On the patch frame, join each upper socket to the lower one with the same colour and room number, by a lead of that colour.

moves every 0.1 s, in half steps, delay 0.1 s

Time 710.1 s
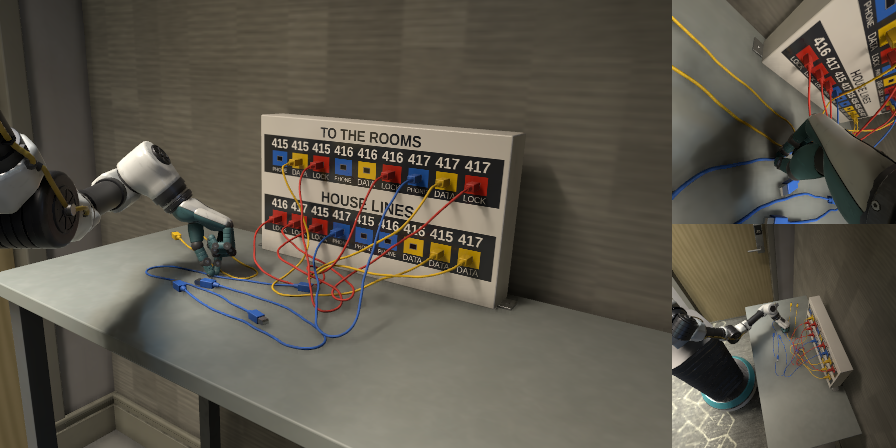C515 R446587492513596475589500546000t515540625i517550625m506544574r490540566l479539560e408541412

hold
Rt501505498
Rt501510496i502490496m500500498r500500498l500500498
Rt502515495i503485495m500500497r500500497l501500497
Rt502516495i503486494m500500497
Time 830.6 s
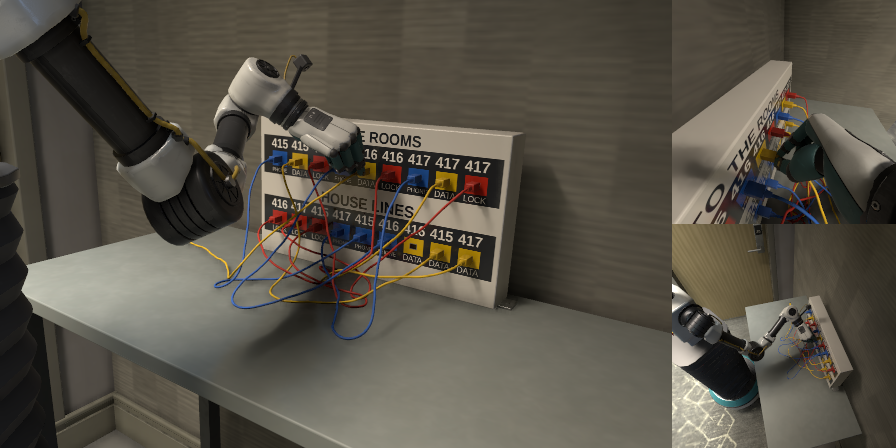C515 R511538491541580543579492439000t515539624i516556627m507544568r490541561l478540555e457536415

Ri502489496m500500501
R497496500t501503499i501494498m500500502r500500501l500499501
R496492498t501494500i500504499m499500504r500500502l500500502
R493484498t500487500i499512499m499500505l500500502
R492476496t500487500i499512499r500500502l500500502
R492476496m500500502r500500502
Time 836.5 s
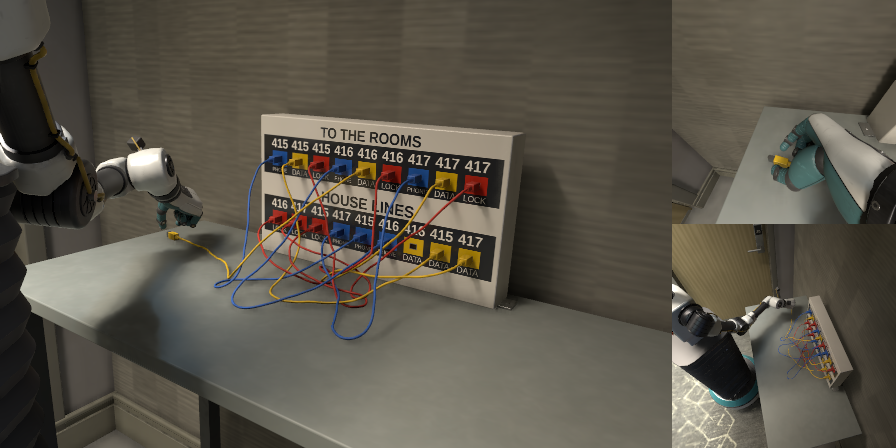C515 R410581547457581540568500573010t515529624i515565625m506544574r490540566l479539559e407539429

R495514494t499497501i499502501m500500501r500500501l500500501
R496510498t500503500i500498500m499500500r499500500l500500499
R497502500t499495501i499505501m500500502r500500501l500500501
Ri499503501m500500501
Ri499504502
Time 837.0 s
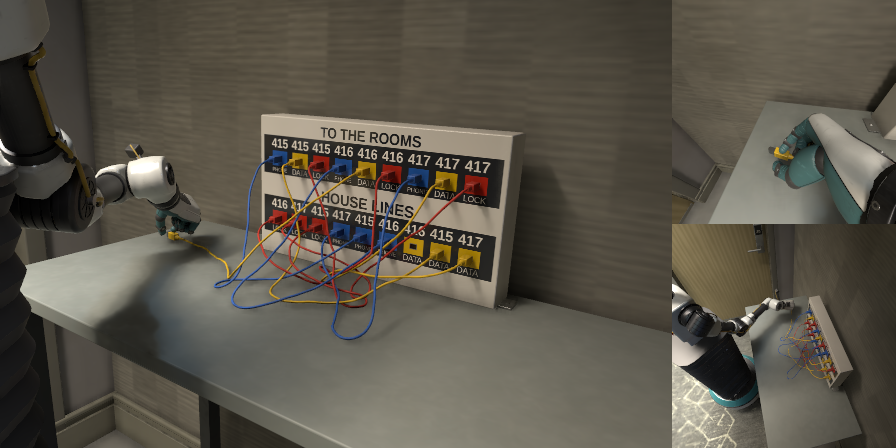C515 R409584546456581539567500575004t515533624i516561624m506543573r490540565l479539559e407540428

Ri499504502
hold
Ri499504501
R501502502
R505500506i499505501
R510500510
R512502511
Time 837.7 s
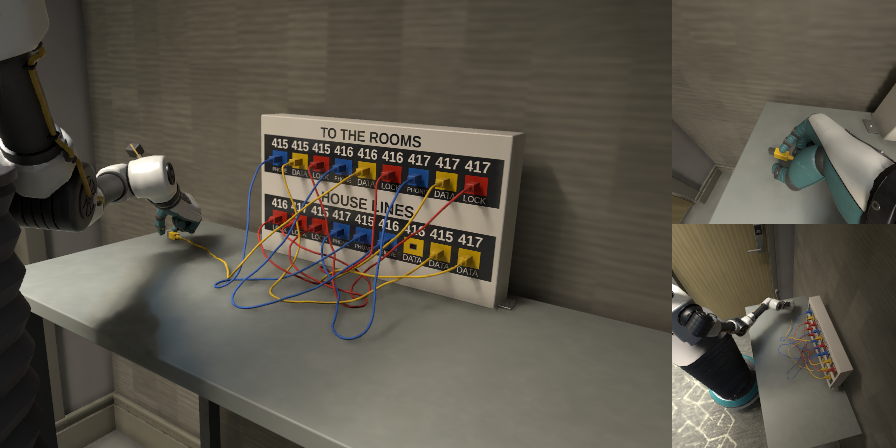C515 R410584547456581540567499575009t515529624i515564626m506543574r490541566l478539559e407539429

R510502512
R509500511
R508502509i500499499
R506504508i500498499
R505506506i500498499
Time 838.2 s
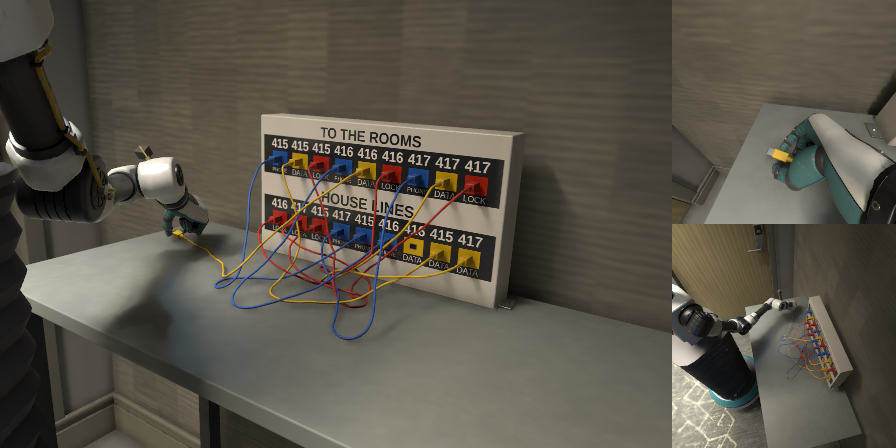C515 R413585550456581539567500575011t515529624i515567626m506543574r490541566l478539559e409537433

R505508503
R503506503i500499500
hold
hold
Rt500500501
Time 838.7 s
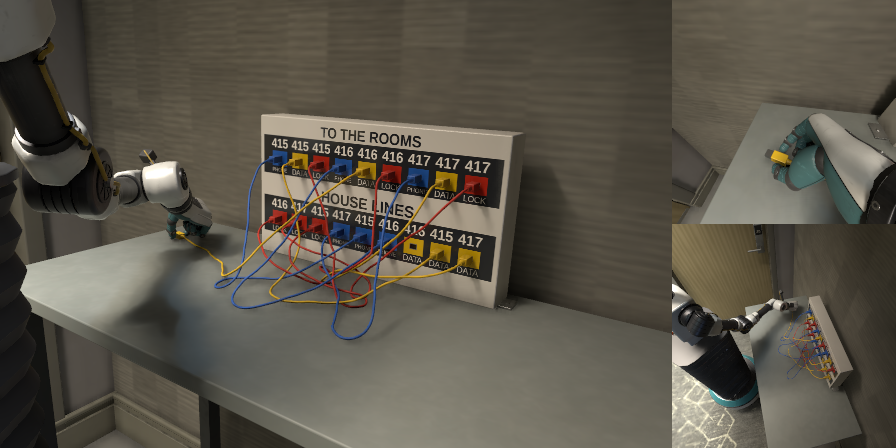C515 R414588551456581539567500575010t515529624i515565625m506543574r490541566l478539559e410535435

hold
Rt500504500i501495500
Rt500505500
R499498498t500506500i501495500
Ri500495500
Rt499503499i500496499
Rt500511496i501489496m500500498r500500498l501500498
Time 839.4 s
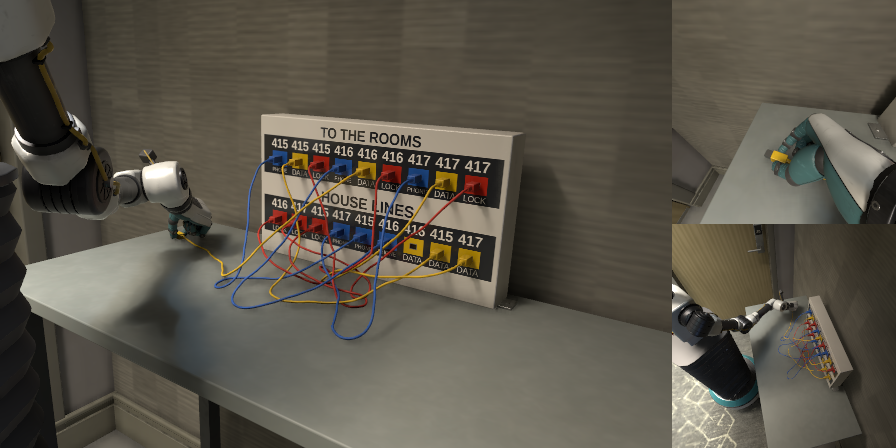C515 R414587551456581539567500575004t516533625i516560626m506543574r490541566l478539559e410535435

Rt501518493i503482493m500500497r500500497
Ri503484493l501500497
R497492497t500511496i502490496m500500497r500500497
R499470496500502500500t499507498i501493498m500500497r500500497l500500498
R501444492498504501500t500507498m500500497l500500498
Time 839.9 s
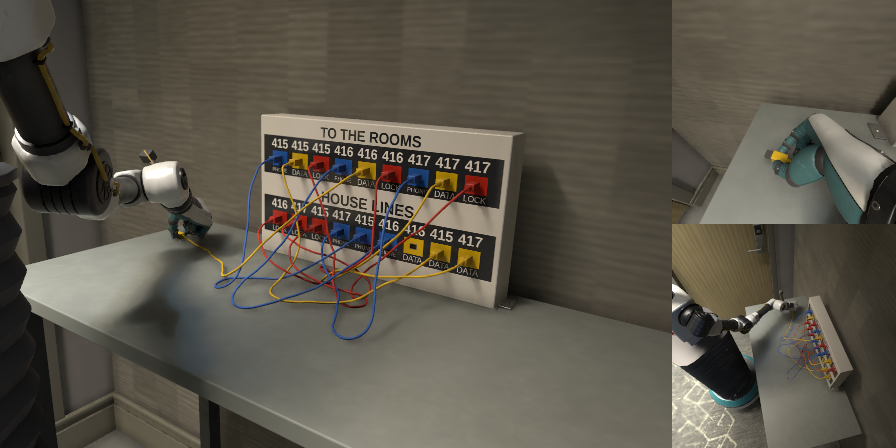C515 R414587551456581539567500575002t515534624i516559625m506544571r490540562l479539556e410535435

R509434470494510508500m500500497r500500497l500500498
R517438442487518513500i501492497m500500497l500501498
R526440419484526516500t502509498i502491497m500500497r500501497l500501498
R530440410483530517500t502511497i502489496m500500497l500501498
R533446402483532517500t502513496i502487496m500500497l500501498
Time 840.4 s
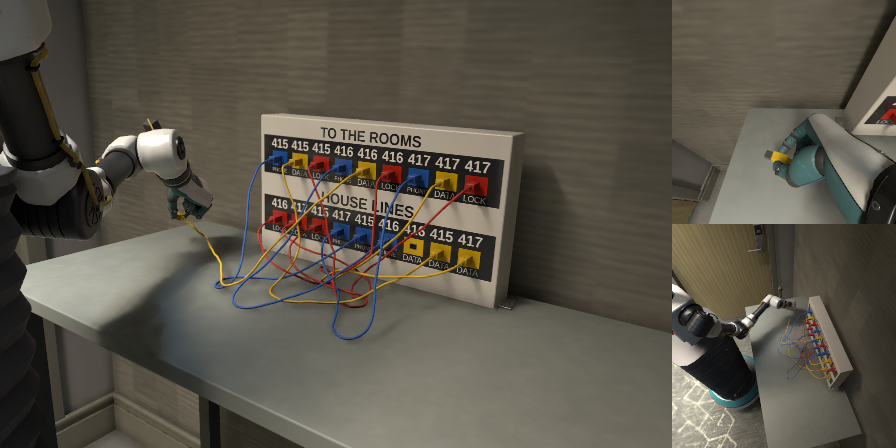C515 R418572539455580539576512563003t515534624i516559625m507544566r490541558l479540553e410542426

R535448398483534517500t502515495i502485495r499501498
R535452395485536513500t502517494i503484494m500501498l500501499
R538456396488538510500t502519493i503482492
R544462396491538508500r500501499
R551468398494538505500
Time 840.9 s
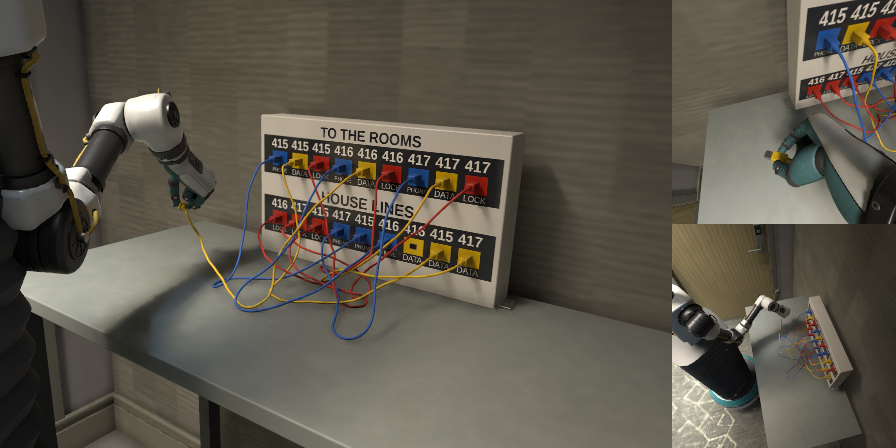C515 R428561513458580543589529535002t515534624i516559625m507545563r490542556l478542551e411548413

R560476403494538502500i503482493
R571482407494538499500
R580490418496536495500
R588496424498534494500
R590500433498532491500
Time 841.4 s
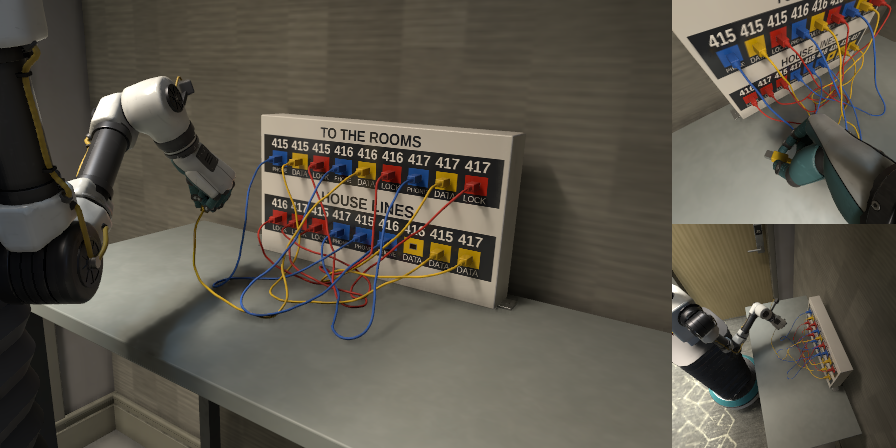C515 R446557490473581552595530503002t515535624i516559625m507545563r490543556l478542551e420553398

R593502436497532490500t503515495i503485494r500501500
R594506441498530488500t502509498i502490497
R593508443499530486500t501507498i501492498
R596510447497530484500
R598510450497528484500
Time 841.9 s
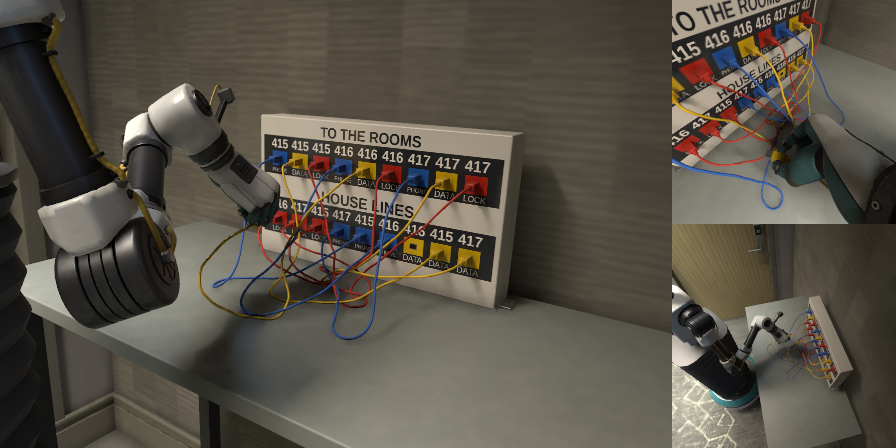C515 R471559475496583555595520477003t516534624i516559625m507545563r490543556l478542551e447549383

R599510454497528484500
R599512457497528484500
R600512461499528483500t500509498i501490497
R603512467499526483500
R604514479500522484500
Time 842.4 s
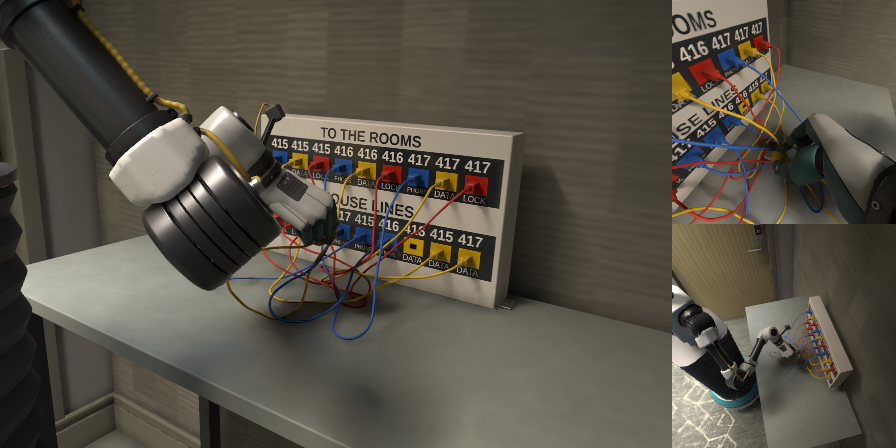C515 R499562463521583552589507454003t515534624i516559626m507545563r490543556l478542551e473532371

R606516493500520487500
R596516525501514492500t501511497i502489497
R586514554500508497500t501513496i502487496
R569512565t502516495i503485495
R557510559t502518494i503483493
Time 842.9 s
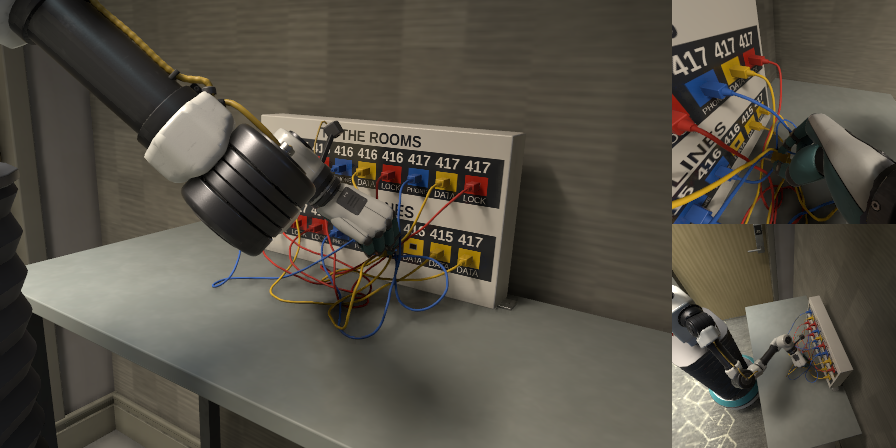C515 R524567467533581549582501443003t514534625i516559626m507545563r490543556l478542551e481525377

R542510538t502520493i503481492
R531506516500500497500t502518494i502483493
R518504503t503512497i502490497
R510502500t503511497i502491497
hold
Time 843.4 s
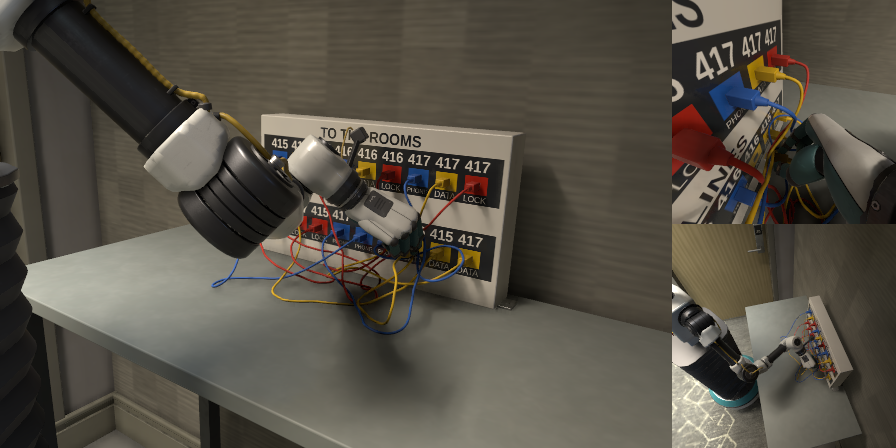C515 R534569474533581548582500443003t513533625i516558625m507545563r490543556l478542551e477529386

Rt502513496i501489496
Rt502515496i501487496
Rt503517495i502486495
Rt504519494i503484494
R495498494t504522492i504480492
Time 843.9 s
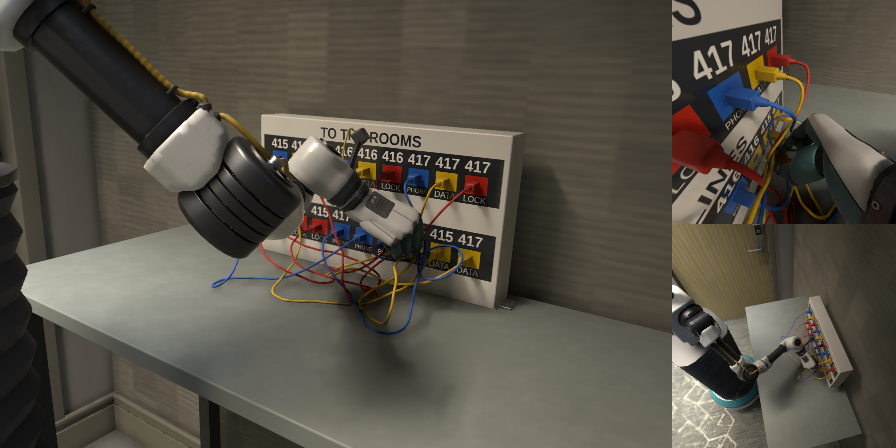C515 R534569474534581548582500443003t513533625i516558626m507545563r490543556l478542551e477529387

R486500483t504523492
R476498471498502501500t504521493i501481492
R465496464497506503500t504513496i495488495
R458494459494508505500t506510497i496490496
R457492458494510505500t506514496i501486495
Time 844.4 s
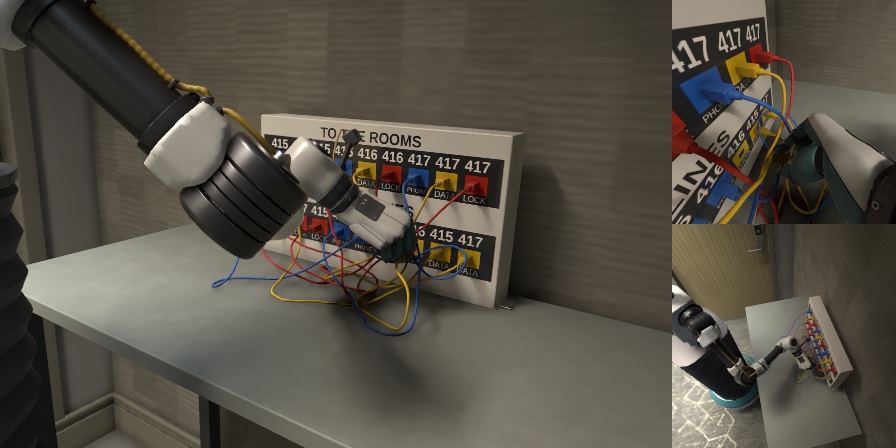C515 R529570467534582546581500441002t511534624i516558626m507545563r490543556l478542551e479527381

R458492459494510505500t505517495i503484494
R458494459494510505500t504519494i503482493
R458494459492510506500t504521493i503481492
R458492459492510506500t504522492i503479491
R457492460494510505500
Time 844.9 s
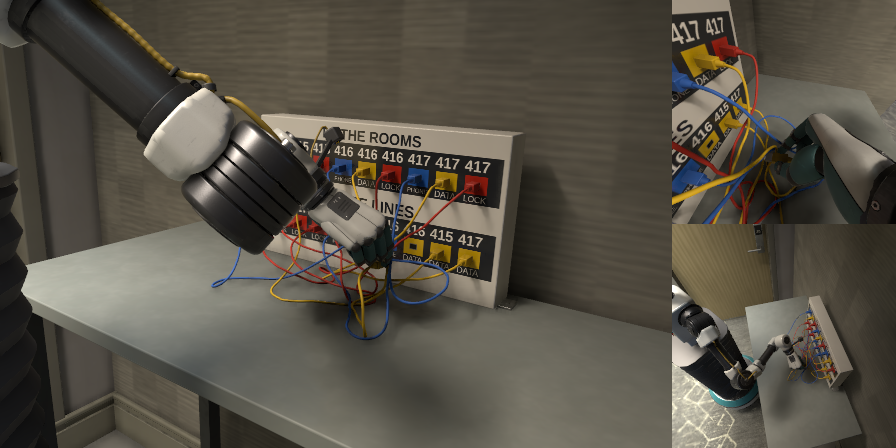C515 R518568456534586539575500434002t512534625i516558626m507545563r490543556l478542551e481524375

R458494462494510505500t505522492
R467494470t504519494i503482493
R482496484497504503500t505521493i504480492
R493496495t504515495i502485495
Rt504511497i500489496
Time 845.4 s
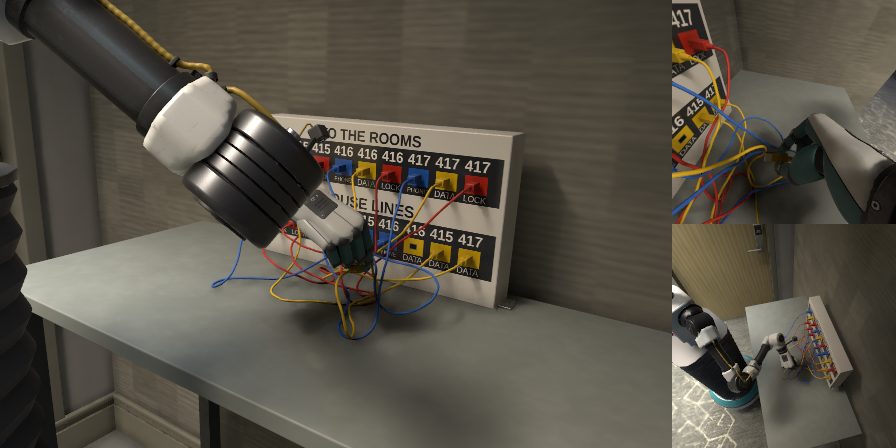C515 R511568448533588534571500430001t512535624i521558626m507545563r490543556l478542551e483521371

hold
Rt505511497
hold
hold
hold
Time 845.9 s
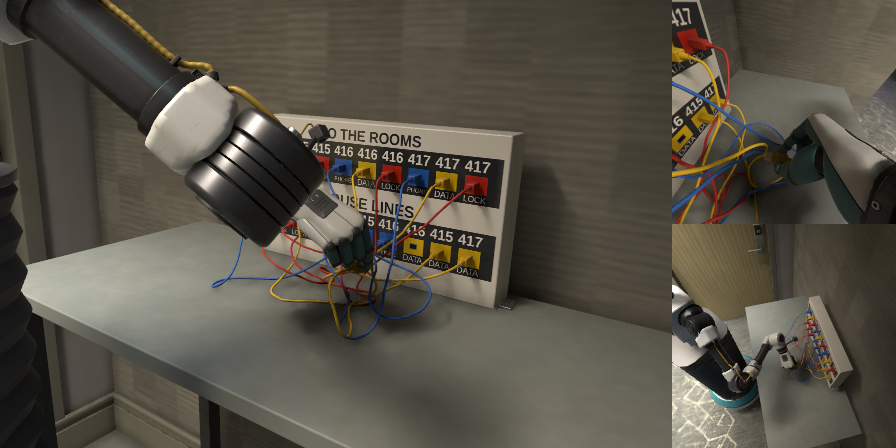C515 R511568448533588534571500430003t514534625i516559626m507545563r490543556l478542551e483521371

R497498503
R495500504
Rt501511497
R497498503
hold
